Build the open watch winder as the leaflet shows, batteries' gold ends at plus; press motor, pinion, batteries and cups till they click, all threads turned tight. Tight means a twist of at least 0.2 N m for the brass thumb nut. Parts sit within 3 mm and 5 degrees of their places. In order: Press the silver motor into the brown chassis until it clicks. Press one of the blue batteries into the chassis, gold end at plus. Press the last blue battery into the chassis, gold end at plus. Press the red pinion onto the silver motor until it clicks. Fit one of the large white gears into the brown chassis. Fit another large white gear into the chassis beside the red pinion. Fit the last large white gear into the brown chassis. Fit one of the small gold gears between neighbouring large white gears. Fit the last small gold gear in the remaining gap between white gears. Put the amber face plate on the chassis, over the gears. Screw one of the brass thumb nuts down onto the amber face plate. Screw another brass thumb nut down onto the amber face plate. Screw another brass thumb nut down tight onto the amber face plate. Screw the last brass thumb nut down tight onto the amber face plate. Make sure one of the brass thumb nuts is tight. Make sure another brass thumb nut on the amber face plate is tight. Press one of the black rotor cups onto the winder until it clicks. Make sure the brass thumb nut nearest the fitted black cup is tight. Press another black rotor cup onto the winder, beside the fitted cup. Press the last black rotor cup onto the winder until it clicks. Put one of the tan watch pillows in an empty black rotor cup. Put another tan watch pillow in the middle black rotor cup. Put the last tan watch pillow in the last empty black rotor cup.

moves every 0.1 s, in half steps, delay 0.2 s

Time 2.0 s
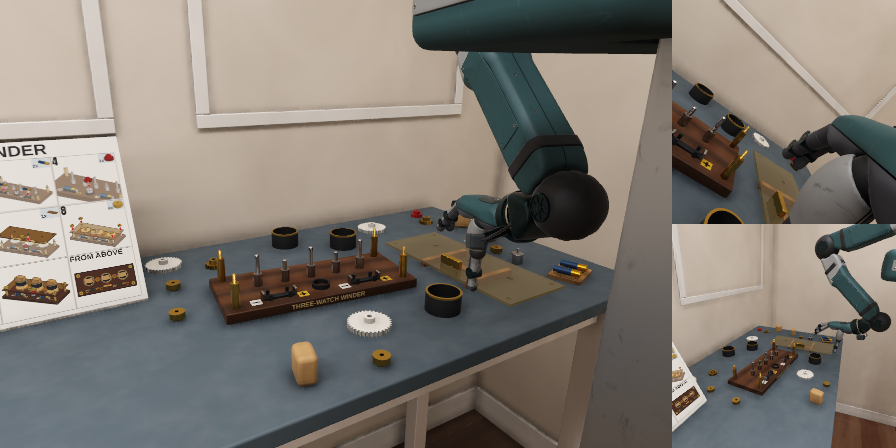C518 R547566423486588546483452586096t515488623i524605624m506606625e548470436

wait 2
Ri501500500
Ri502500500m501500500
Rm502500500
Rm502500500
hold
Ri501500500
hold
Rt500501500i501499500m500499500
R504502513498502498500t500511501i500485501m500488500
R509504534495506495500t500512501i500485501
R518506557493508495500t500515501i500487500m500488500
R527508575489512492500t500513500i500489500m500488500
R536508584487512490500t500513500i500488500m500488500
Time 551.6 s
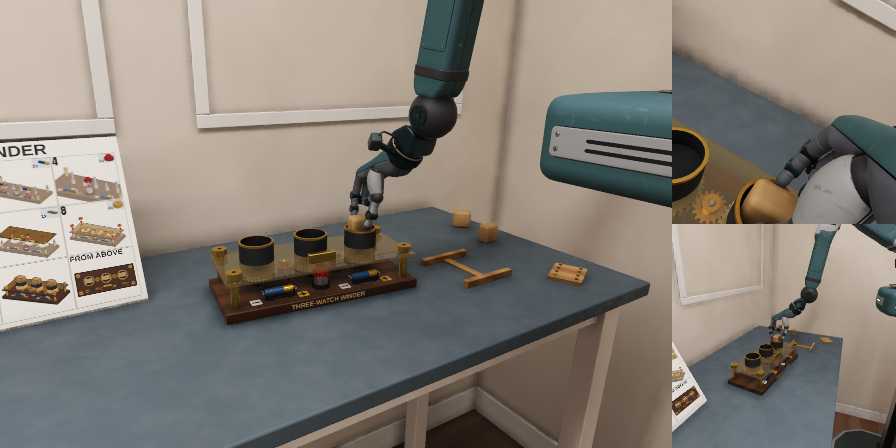C518 R512565466476597491463500593023t515520624i516574625m507543574e554431427

R513436515504496496500
R525436535508494491500
R542470554514490486500
R555508569518486481500
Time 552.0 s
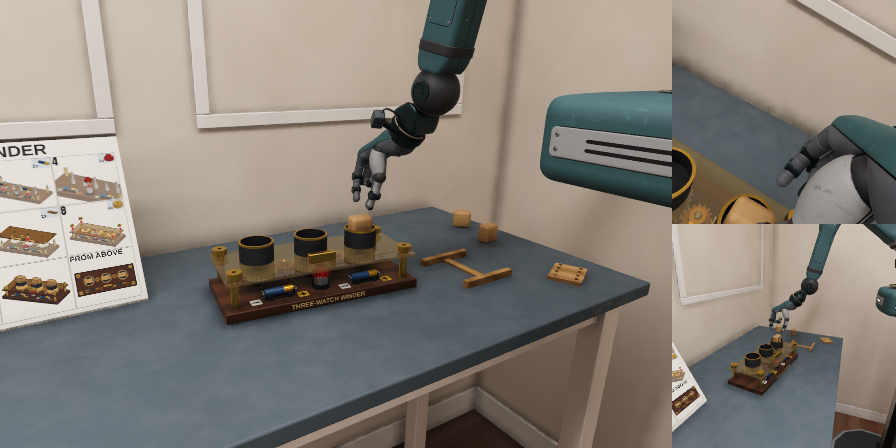C518 R514553469479598493461498592023t515520624i516574625m507544574e560421423

R564528575518486478500
R570530575518486478500
R577526570518488478500
R579526567515490478500
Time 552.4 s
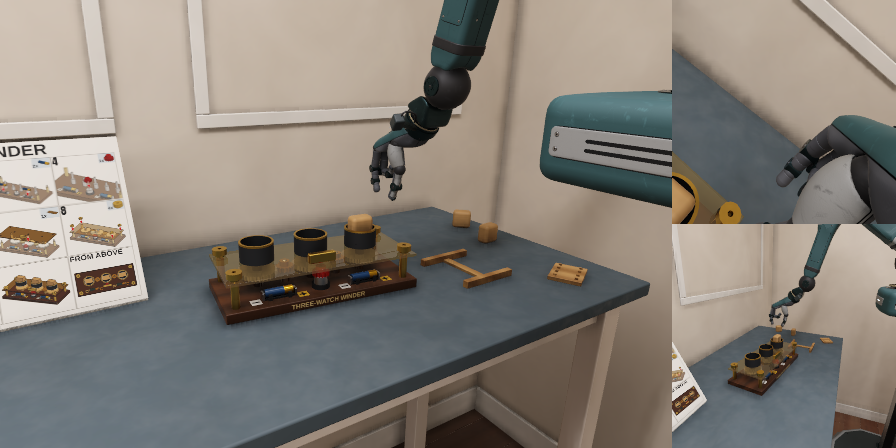C518 R526556483493600503452494588023t515520624i516574625m507544574e564424428

R584524566514494480500
R586522563512496481500
R589522557509498481500
R592522554508500483500
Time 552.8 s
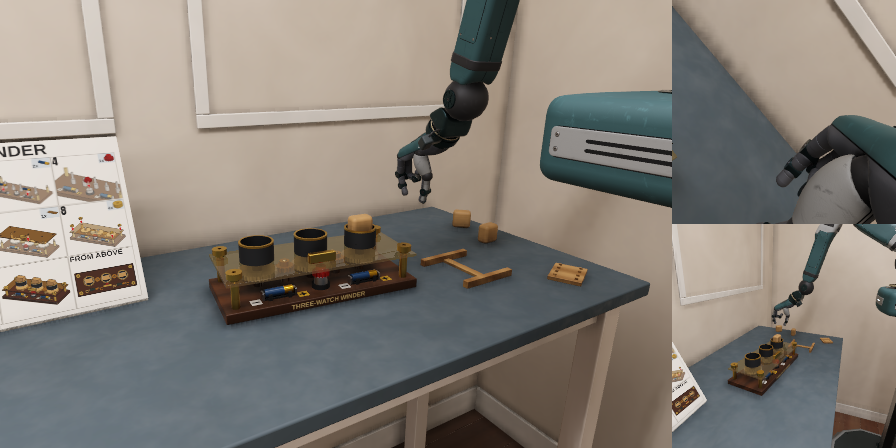C518 R545562499509598515445492583023t515520624i516574625m507544574e572430438

R593522550508500483500
R596520547508500483500
R597520543508500483500
R600520537507500481500
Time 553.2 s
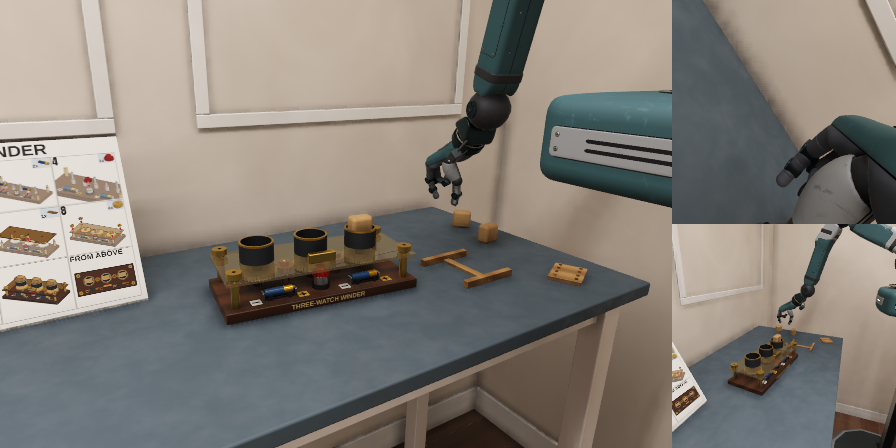C518 R565567510521596520444495583023t515520624i516574625m507544574e581435445

R596518533505500483500
R588520526504500484500
R566524518503500489500
R540528510501500493500
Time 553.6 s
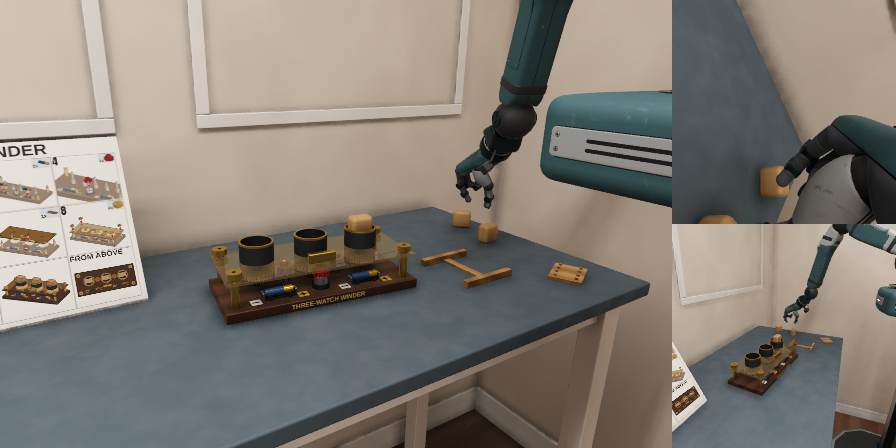C518 R585571517533591524443499582023t515520624i516574625m507544574e591440449

R520518505
hold
hold
hold
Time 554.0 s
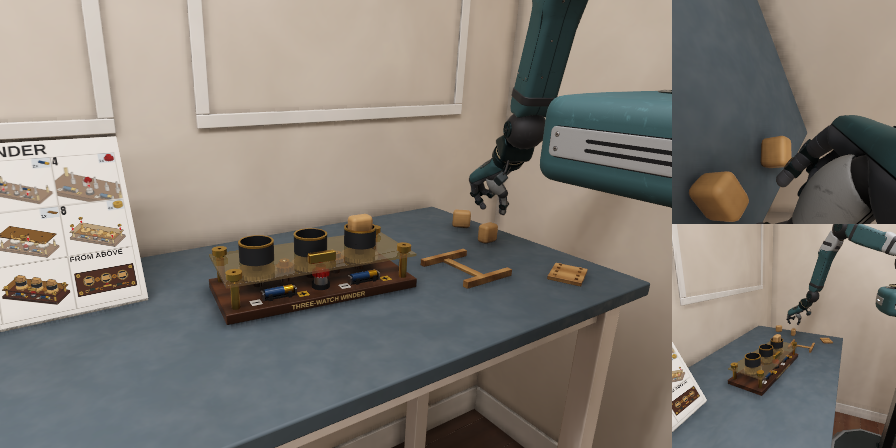C518 R591575519536590524443500582023t515520624i516574625m507544574e594444451

R493514493
R487528488500498500500
R487538490
R491540495
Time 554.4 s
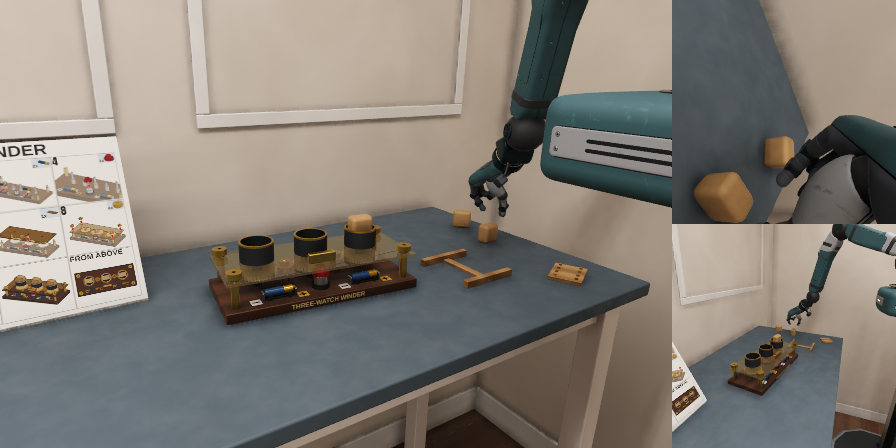C518 R589578517535590525443500582023t515520624i516574625m507544574e593446452

R497536497500500500500
R499526499
R500514500
hold
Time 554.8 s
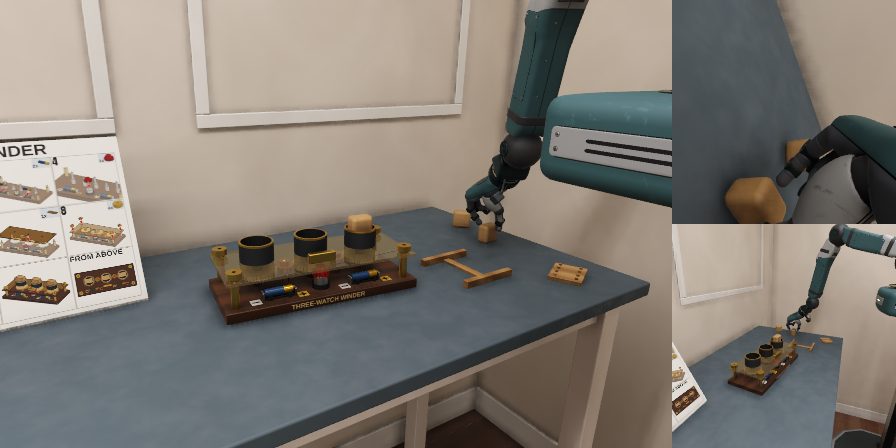C518 R588585517535590525442500582023t515520624i516574625m507544574e592452454

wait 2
Rt500505500i500495500
hold
Ri500495500
Rt500504500i500495500
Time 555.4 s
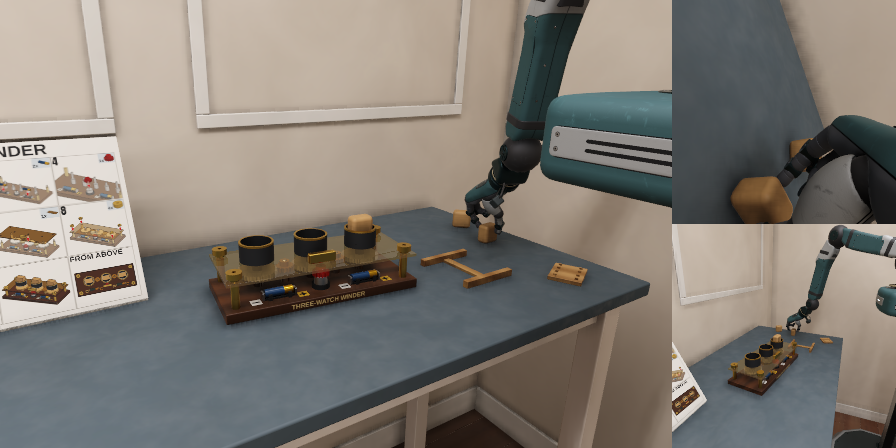C518 R588586517535590525442500582020t515522624i516572626m507544574e592453455

Rt500503500i500495500
Rt500503500i500495500
Rt500501500i500498500
Rt500505499i500495498m500500498
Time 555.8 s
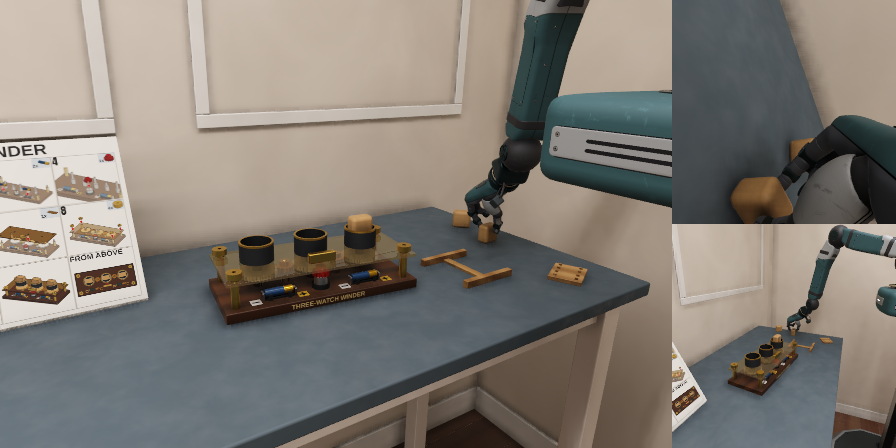C518 R588586517535590525442500582014t515526624i516566626m507544574e592453455

Rt500507498i501493497m500500497
Ri501493498
Rt500509498i501492498m500500497
Rm500500497
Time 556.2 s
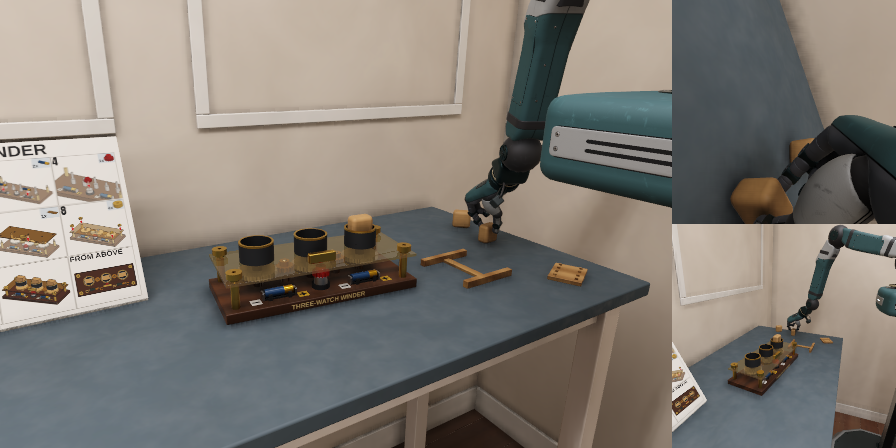C518 R588586517535590525442500582012t515527624i516565625m507544572e592453455

Rt501508499m500500497
Rm500500497
hold
R503488497m500500497
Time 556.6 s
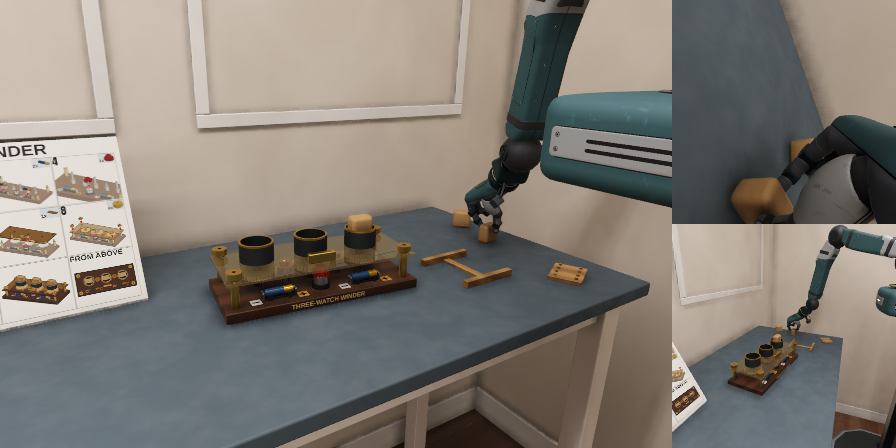C518 R588586517535590525442500582012t515527624i515565625m507544568e592453455

R510466496500502500500
R531456488500506500500m500500497
R562460473500512500500
R584470461500518500500
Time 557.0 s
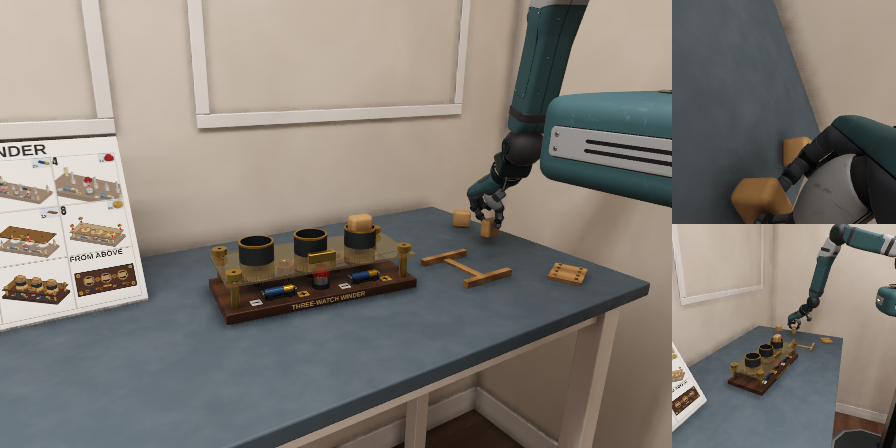C518 R591580515536590524444500583012t515527624i515565625m507544565e594447453

R592476455500520500500i501493499m500501498
R594476451500520500500
R592476444499520499500
R590476440499520499500
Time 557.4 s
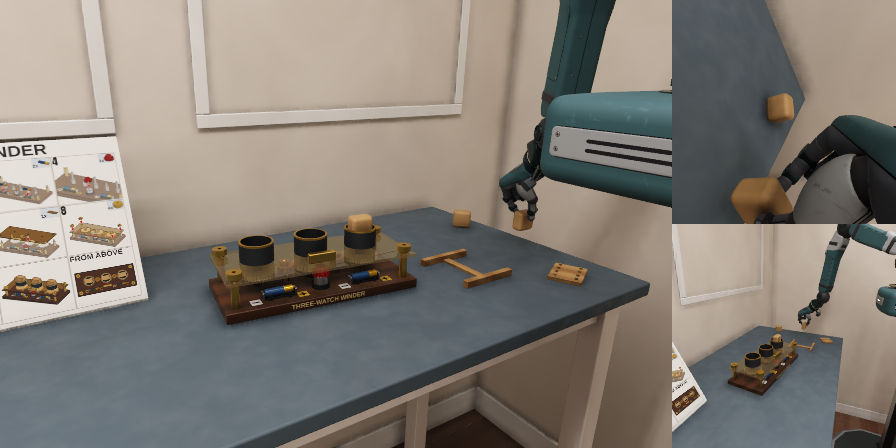C518 R610574506538590519456499590012t515528624i515565625m507545563e604440449

R588476437500522500500
R586474433500522500500
R582474429499522499500
R577474425499522499500
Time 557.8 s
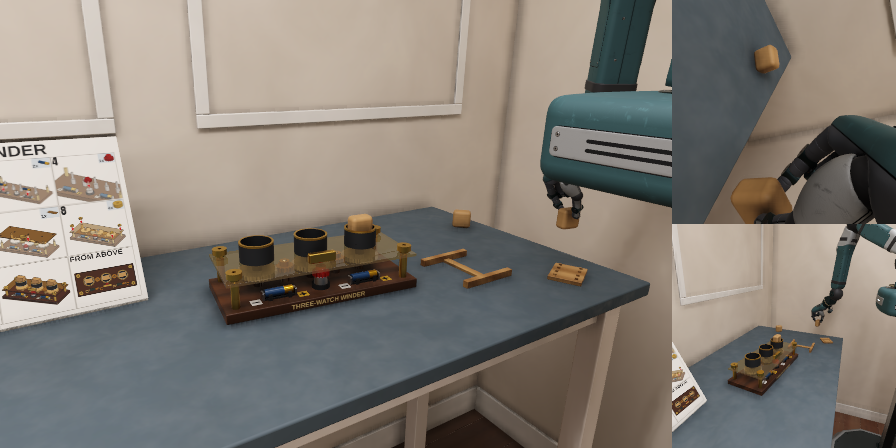C518 R628569492541590513470499596012t515528624i515565626m507545562e615433444

R573474420499522499500
R567474418499522499500
R563472414500524500500
R557474417500522500500
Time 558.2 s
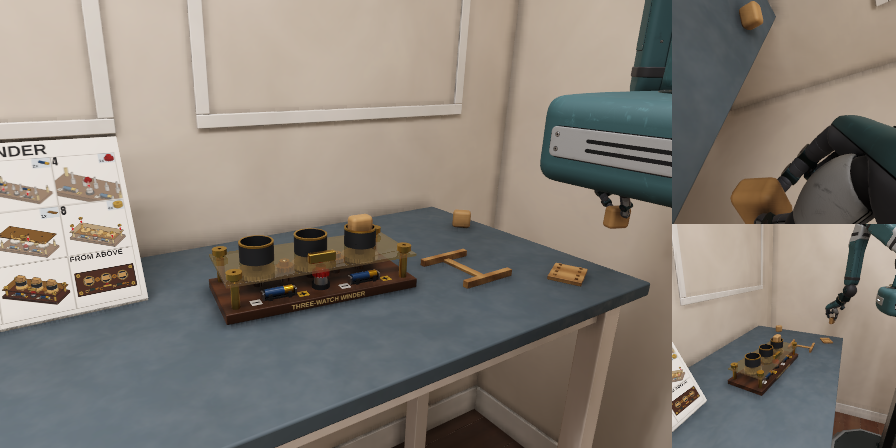C518 R642563475542590506486500599012t515528624i515565626m507545562e625426436

R548476424499520499500
R533484445499514499500
R516494474
R507498493
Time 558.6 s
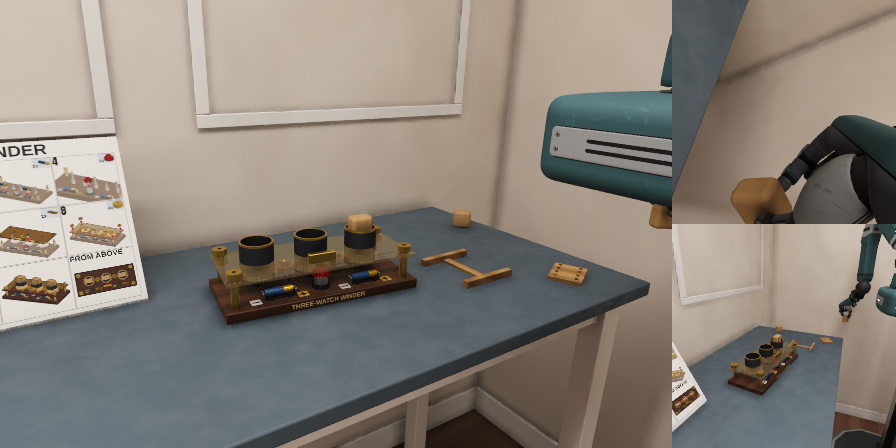C518 R652558460543590500500500600012t515528624i515565626m507545562e631421428

hold
hold
hold
hold
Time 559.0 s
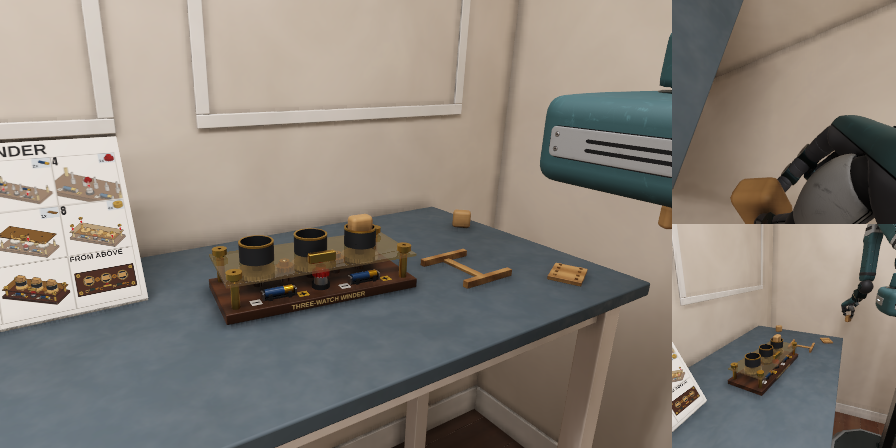C518 R652558459543590499501500600012t515528624i515565626m507545562e631420427

hold
R501502499
hold
R500500500
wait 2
B500500505
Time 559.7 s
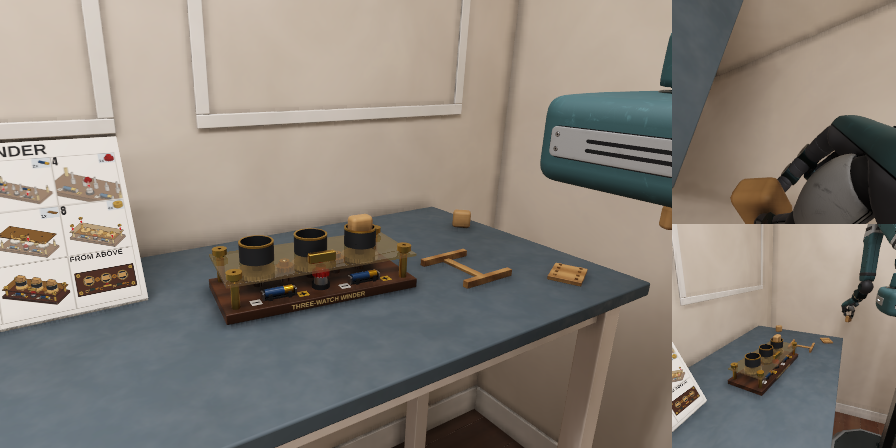C518 R653558459543590499501500600012t515528624i515565626m507545562e632421428

B500500515
B500500526
B500500536
B500500545
R497500500t500507498i501492498 B500500554
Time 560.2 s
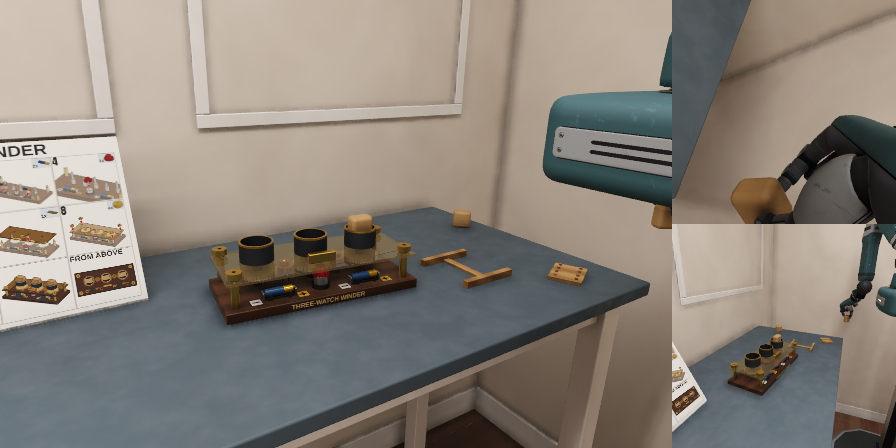C518 R647558461543590502496500600012t515528624i515565626m507545562e627421429

B500500562
B500500568
B500500573
B500500577
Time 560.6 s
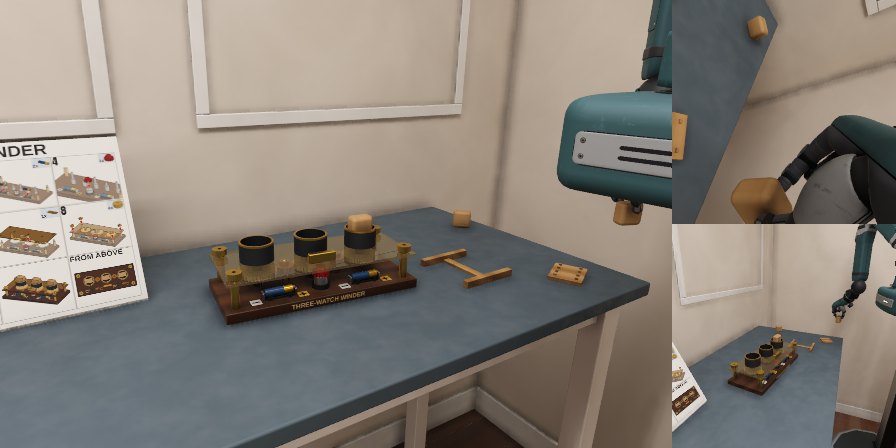C518 R629558466542590509479500598012t515528624i515565626m507545562e614421432

B500500579
B500500579
B500500579
B500500578
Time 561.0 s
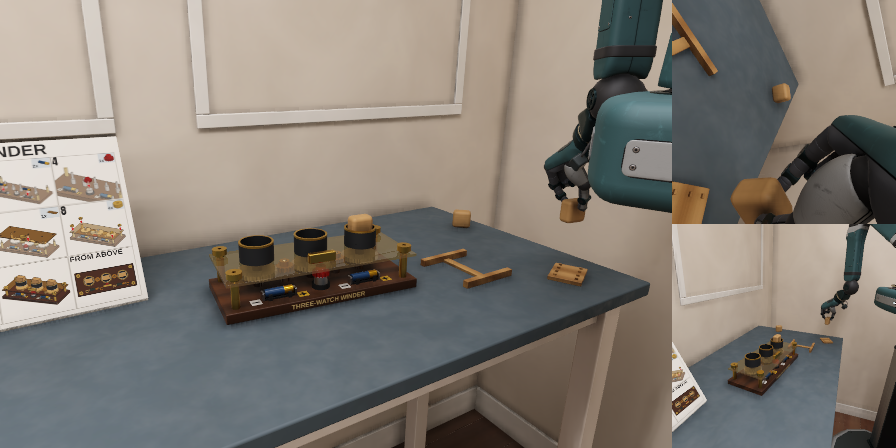C518 R604558469539590518457500590012t515528624i515565626m507545562e597421431

B500500575
B500500571
B500500565
B500500557
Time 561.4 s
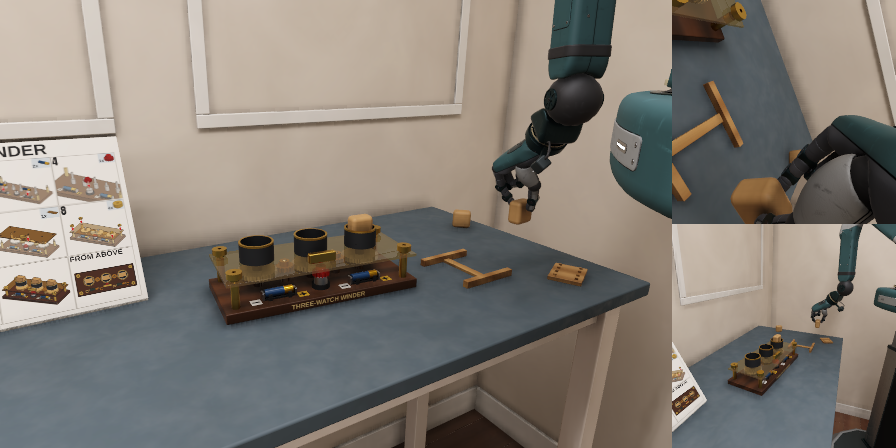C518 R580558465534590527437500578012t515528624i515565626m507545562e581421427

B500500549
B500500540
B500500531
R500500500 B500500520
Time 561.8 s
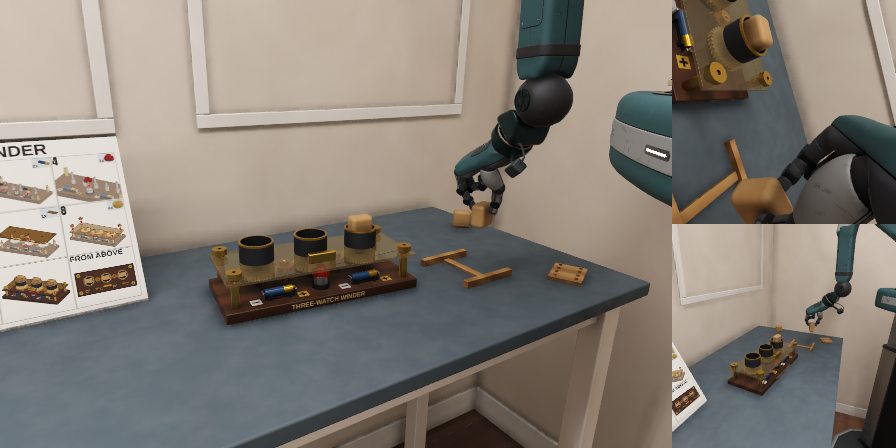C518 R563558459529590532425500567012t515528624i515565626m507545562e572421423

R502500502 B500500510
B505500508
B517500518
R496500500 B533501534
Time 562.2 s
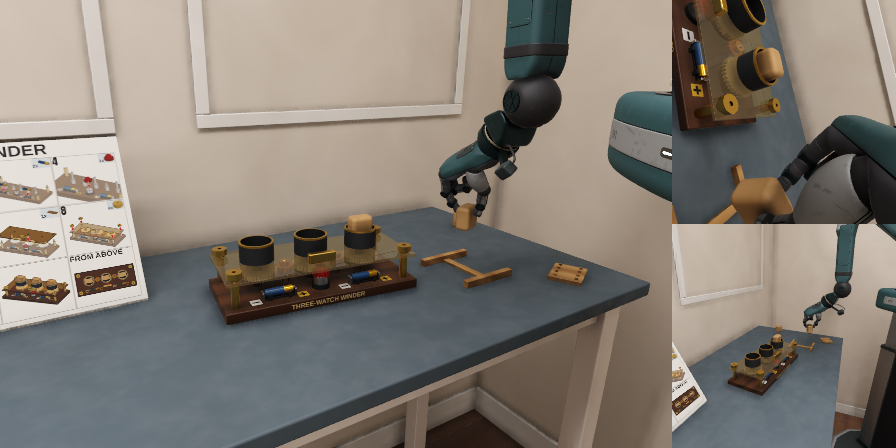C518 R558558457527590534422500563012t515528624i515565626m507545562e568421421

B546502550
B554503558
R498500498 B557503561
B556503559
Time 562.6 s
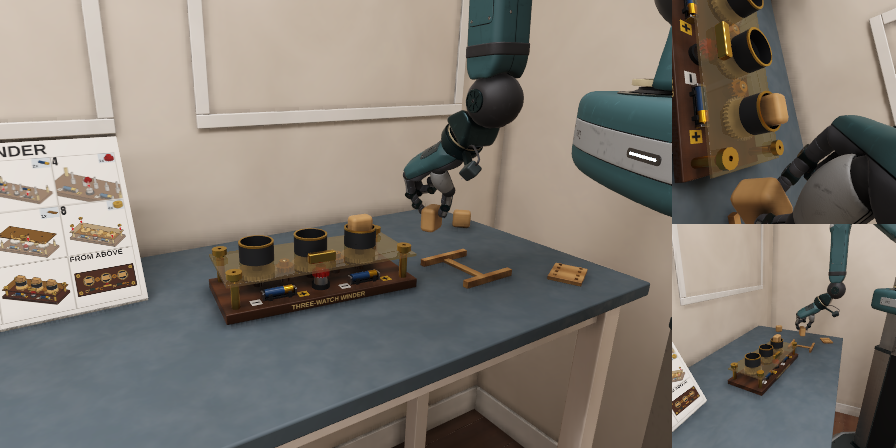C518 R531558453523590536415500553012t515528624i515565626m507545562e543421417

B550502553
B539502541
R504498501 B524501527
B509500510
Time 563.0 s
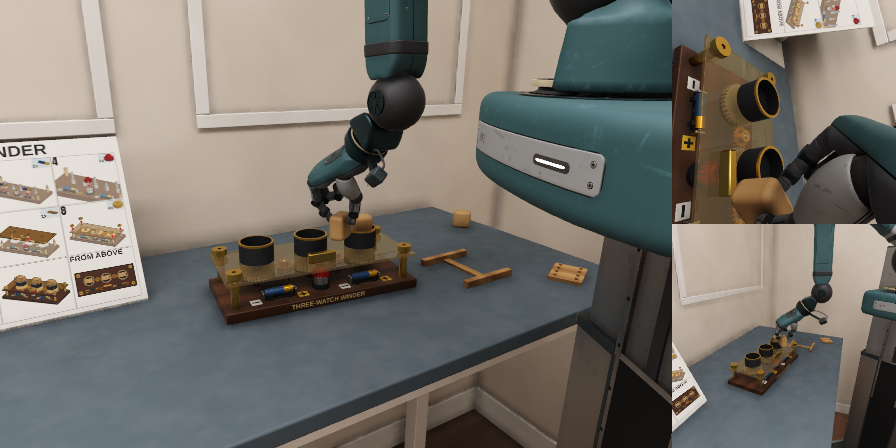C518 R494558440517590540408500538012t515528624i515565626m507545562e513421409

R505498502
hold
hold
hold
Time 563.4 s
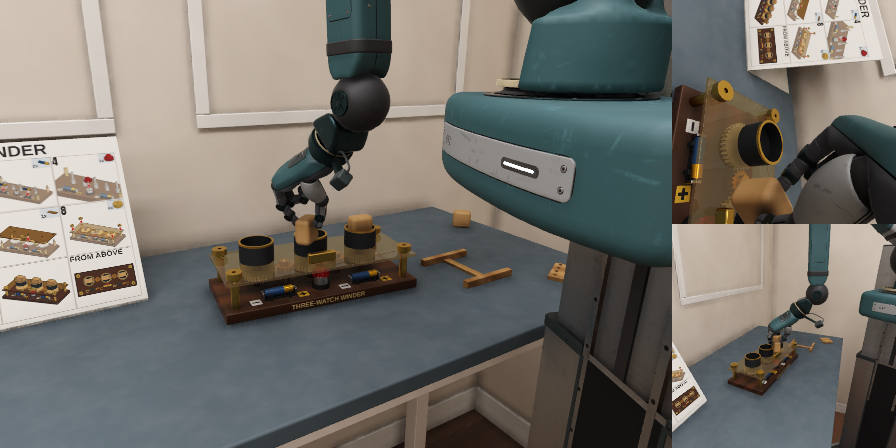C518 R488558438515590540406500535012t515528624i515565626m507545562e510421407

hold
hold
E498501
E484500
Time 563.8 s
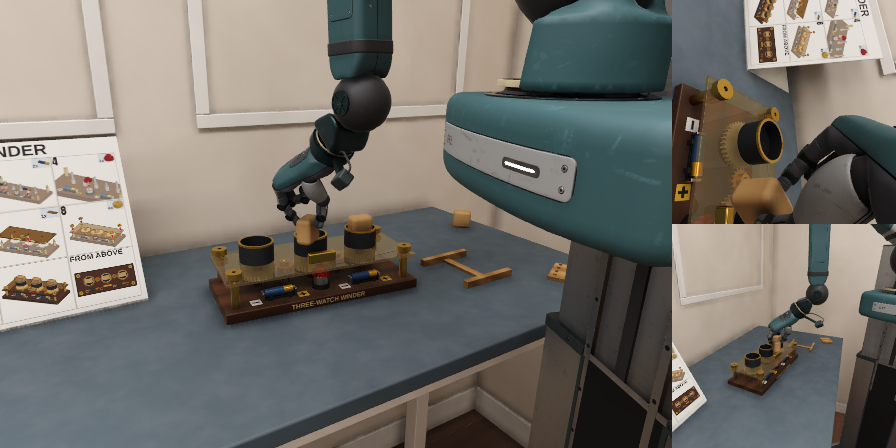C518 R488558438515590540406500535012t515528624i515565626m507545562e510421407

E458500
E426500
E395500
E370500
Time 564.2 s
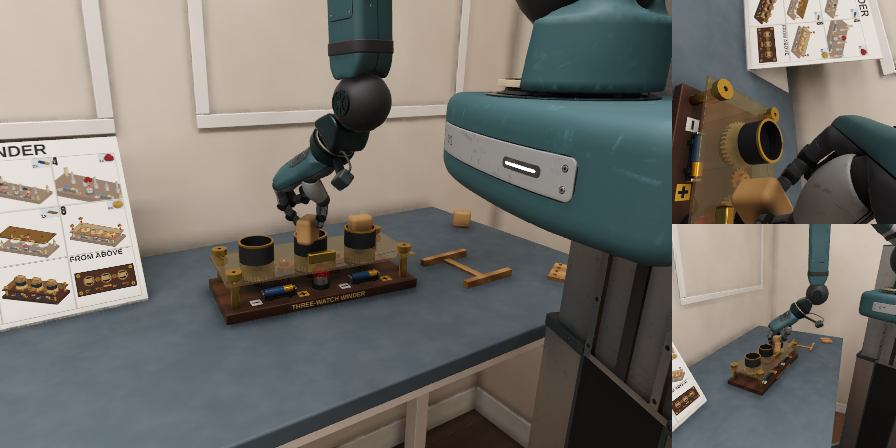C518 R488558438515590540406500535012t515528624i515565626m507545562e510421407

E353500
E345500
E349500
E363500
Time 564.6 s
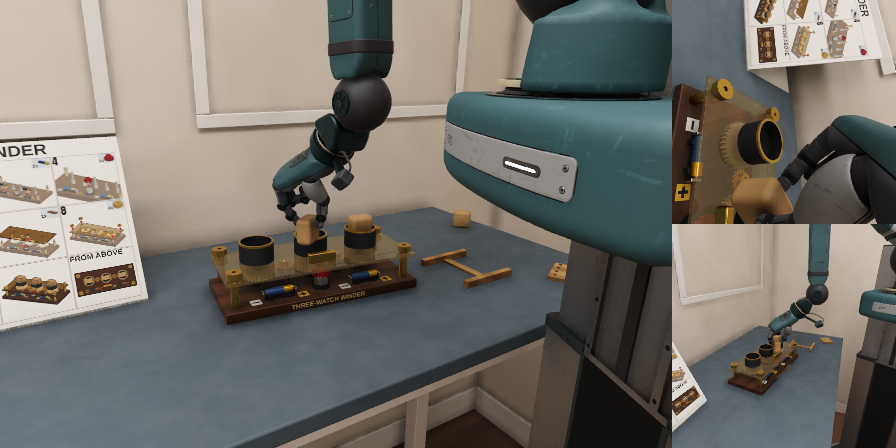C518 R488558438515590540406500535012t515528624i515565626m507545562e510421407

E385500
E415500
E449500
hold
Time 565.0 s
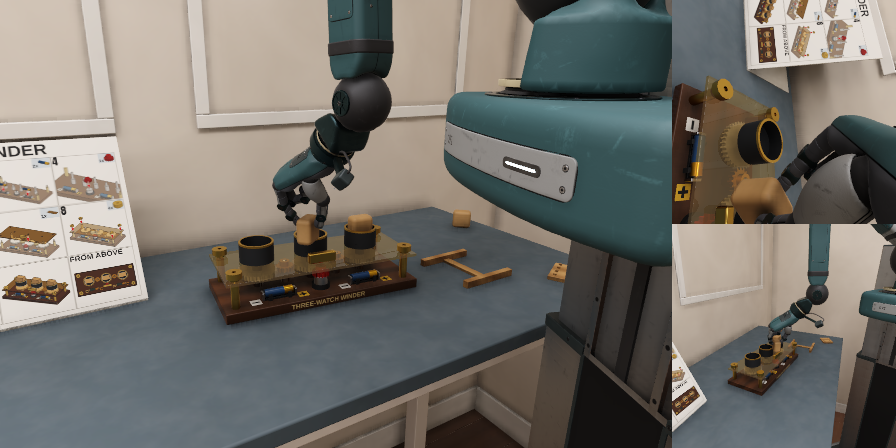C518 R488558438515590540406500535012t515528624i515565626m507545562e510421407

hold
hold
hold
hold
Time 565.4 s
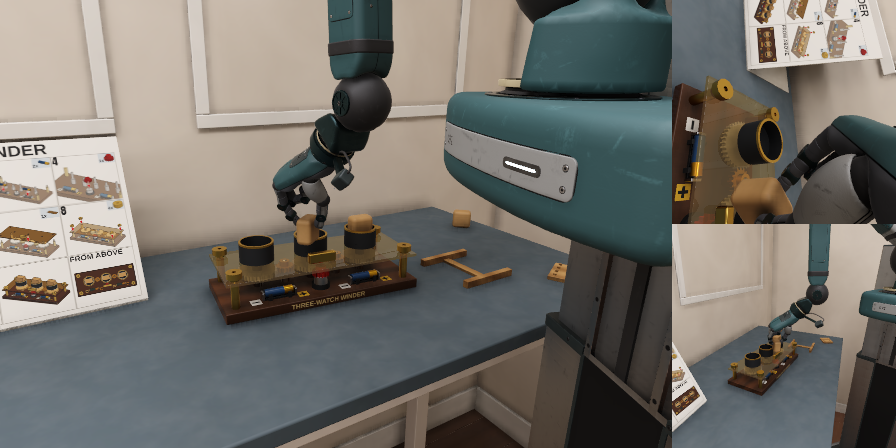C518 R488558438515590540406500535012t515528624i515565626m507545562e510421407

hold
R499494522500504500500
R497490545500508500500
R499488563500510500500
R501488570500512500500
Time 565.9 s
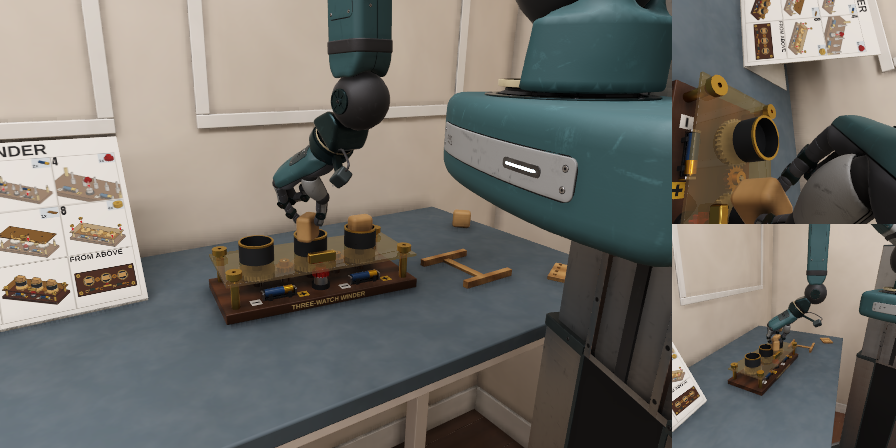C518 R488557442516590540407500538012t515528624i515565626m507545562e512420408

R503500557500510500500
R503514537
R502514518
R501504506
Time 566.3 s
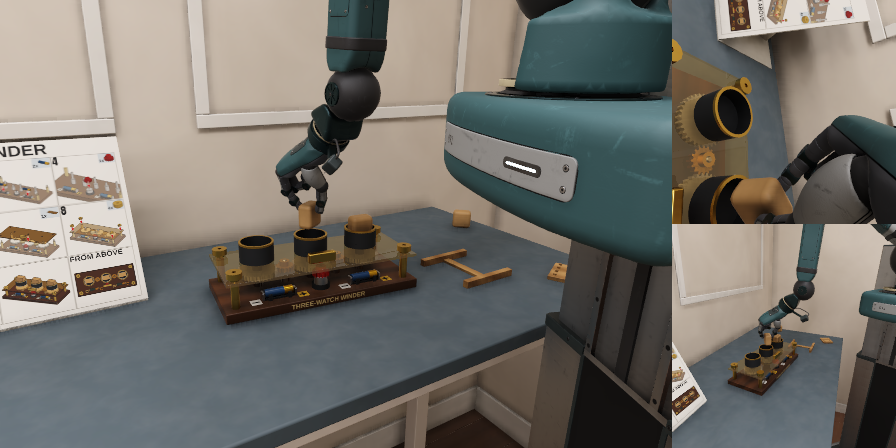C518 R488557454519590538410500544012t515528624i515565626m507545562e514421411

hold
hold
R500508500500502500500
R500518500
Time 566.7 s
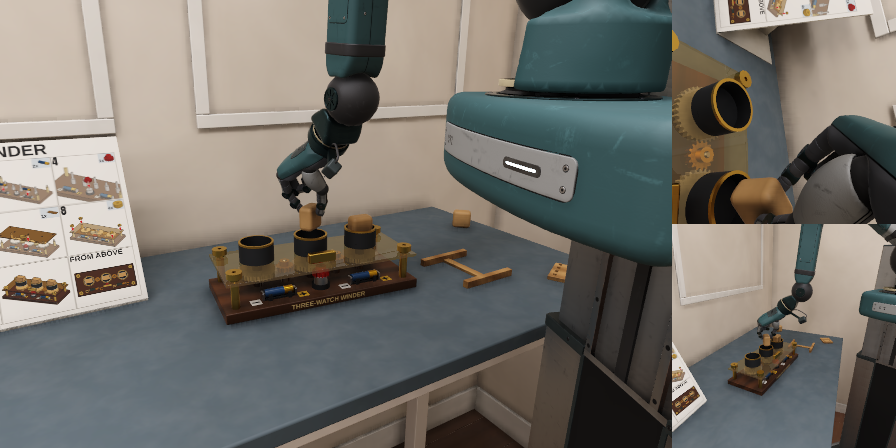C518 R488558455519590539410500544012t515528624i515565626m507545562e514422412

R500524500
R500524500502500501500
R500522500
R500520500500500500500
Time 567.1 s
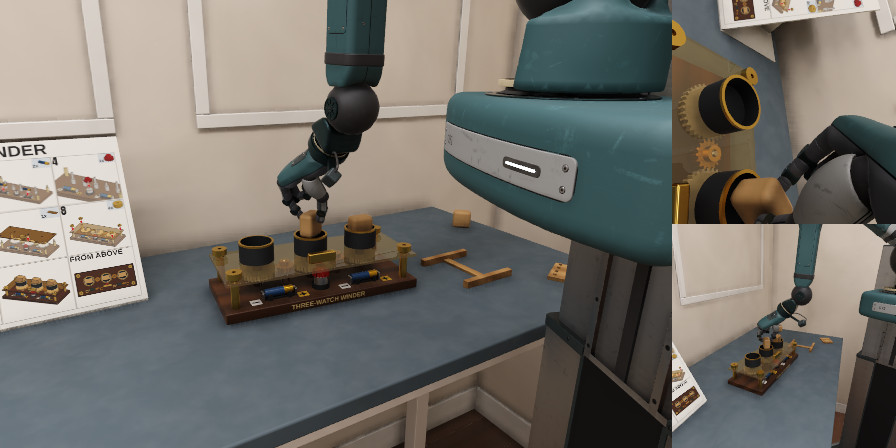C518 R488562455519590539410500544012t515528624i515565626m507545562e512426415

R500516500
R500512500499502502500
R500506500492508504500
R500502503485516507500
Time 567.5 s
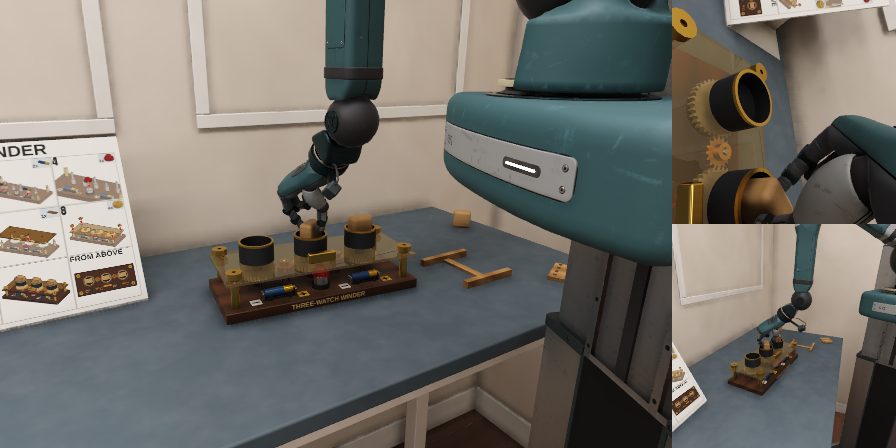C518 R488566455519590538411499545012t515528624i515565625m507545562e511429417

R499500504483522510500
R500500503482524512500
R502500504483526513500
R502500504483526513500
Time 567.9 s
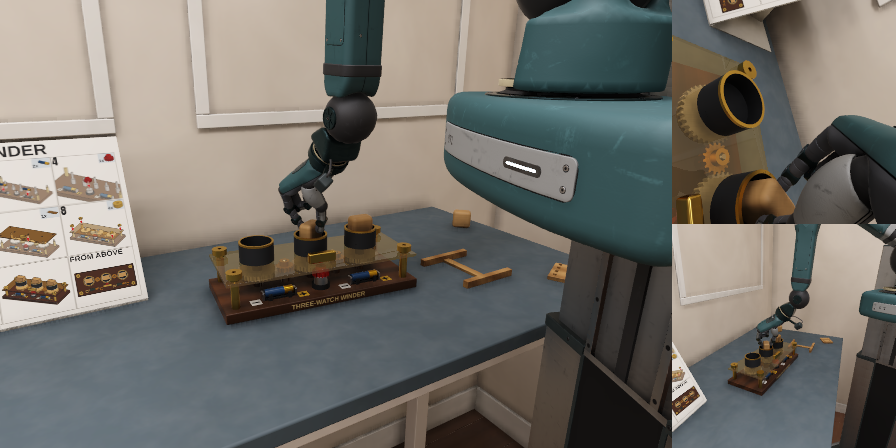C518 R488566455517595525418500557012t514527624i515565625m507545562e512428416

R502502504485526511500
R502502504486526512500
R503500502488526513500
R503500502488526513500
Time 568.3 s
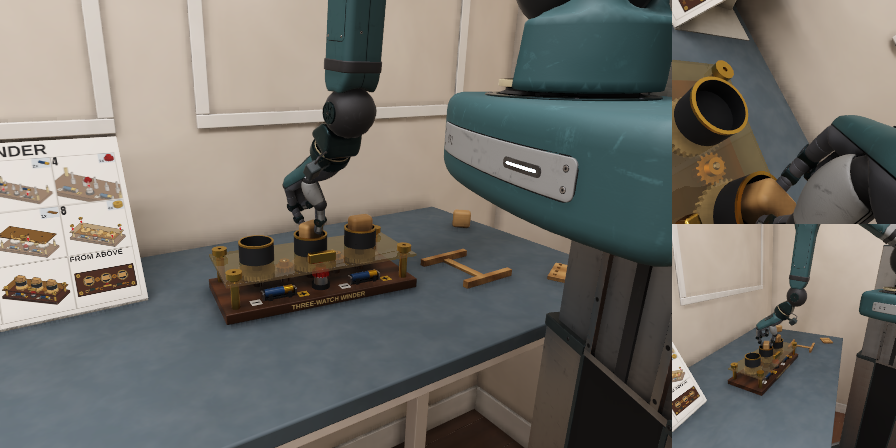C518 R488566455511599512430500572012t514527624i515565625m507545562e514427417

R503502502488526513500
R502502501489526515500
R503502500491526516500
R504502501491526516500
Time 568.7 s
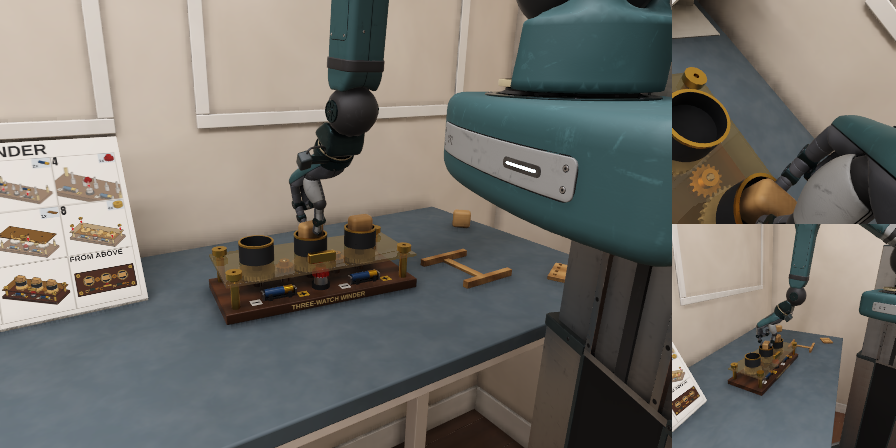C518 R488566455502600502446500584012t514527624i515565625m507545562e515427417

R504502501491526516500
R504502501492524514500
R502502501496514509500t503508498i501493498
hold
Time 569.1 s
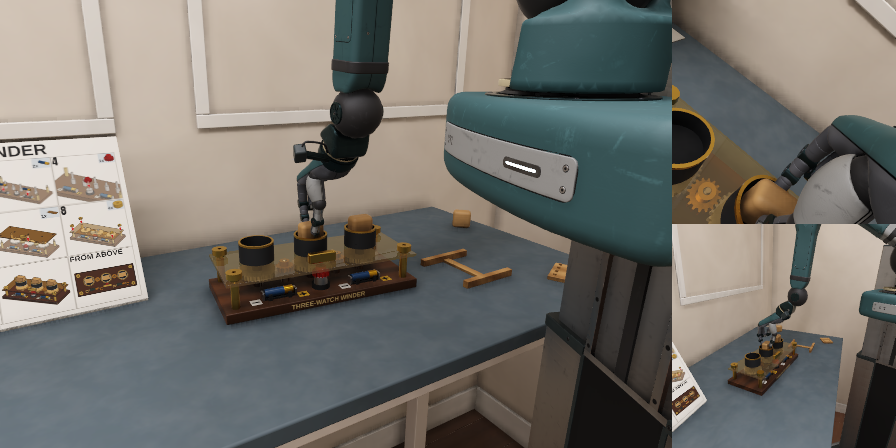C518 R489566455490599496462500593012t514527624i515565625m507545562e516427418

R500500500
hold
Rt501505499i501495499
Rt500502500i500498500
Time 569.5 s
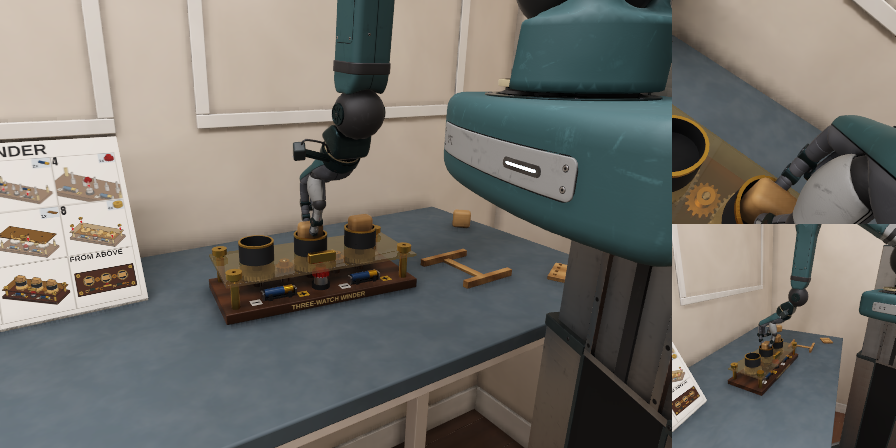C518 R489566456489599496464500593012t516528624i515565625m507545562e516427418

R500498500t500499500i500501500
Rt500497500i500503500
R500498500t500495500i500505500
R500498500t500493500i500508500m500499505
R500496500t500495500i500506500m500499506
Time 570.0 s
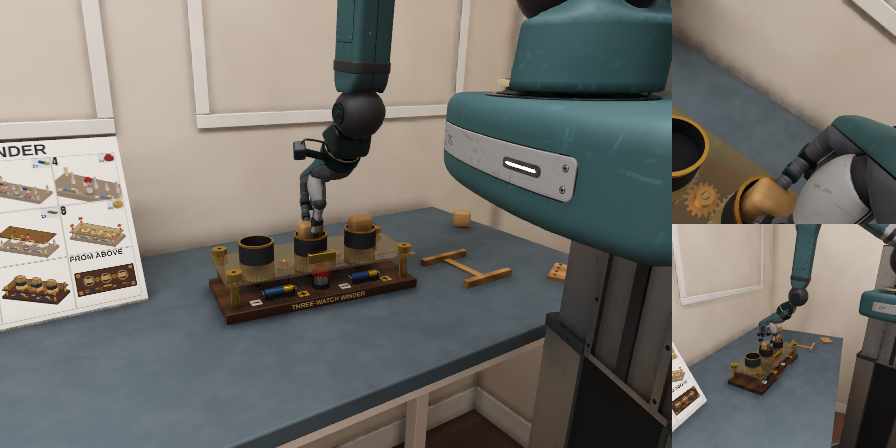C518 R489566456489599496464500593017t516525624i515568625m507545562e516427418

Ri500503500m499500506
Rm499500506
Rm499500506
hold
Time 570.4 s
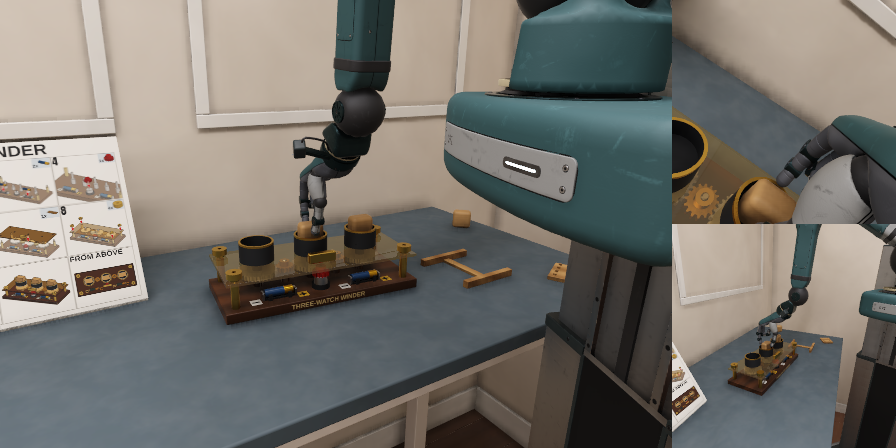C518 R489565456489599496464500593024t515520624i515574626m506544569e516427418

R500496500m500500502
R500476500m500500501
R502452504
R508438523500504500500
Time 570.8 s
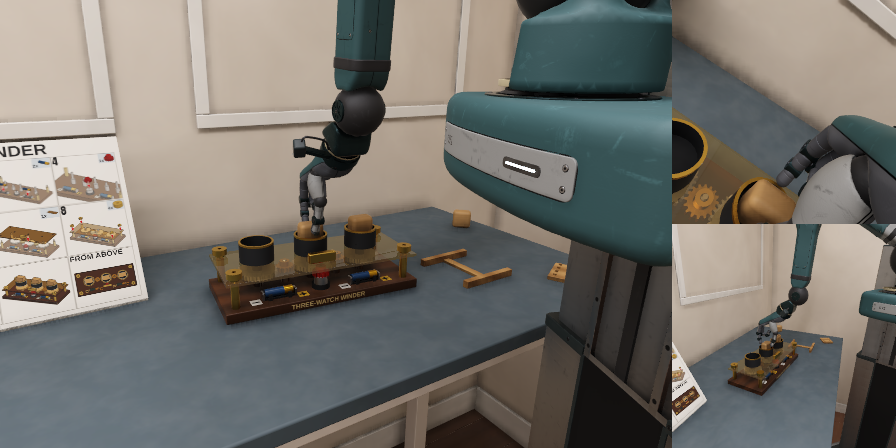C518 R489563456489599496464500593024t515520624i515574626m506544573e517425417

R516440543498508499500
R526470570500512497500
R537504589501514498500
R544522596501516498500
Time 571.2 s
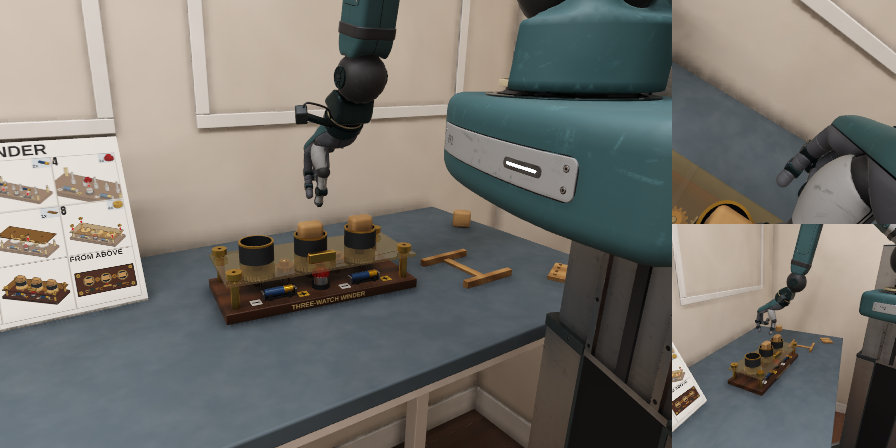C518 R492552464490599496469500595024t516520624i515574626m506543574e523418413

R550524595501516498500
R558522591501514498500
R562520589501514498500
R565520587501514498500
